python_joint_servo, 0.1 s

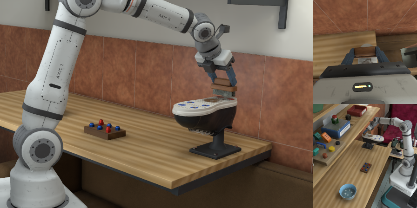R joints 6 11 96 25 38 142, 672 -9 234, 62 19 -76, 30 -95 0, 63. Torso joints 321. Base. Camera -329 -1206 478, 52 83 -21, 85 -52 4
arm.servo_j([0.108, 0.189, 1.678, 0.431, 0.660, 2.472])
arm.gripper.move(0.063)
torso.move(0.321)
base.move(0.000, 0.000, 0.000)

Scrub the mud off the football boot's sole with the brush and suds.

arm.servo_j([0.111, 0.188, 1.715, 0.456, 0.629, 2.440])
arm.gripper.move(0.053)
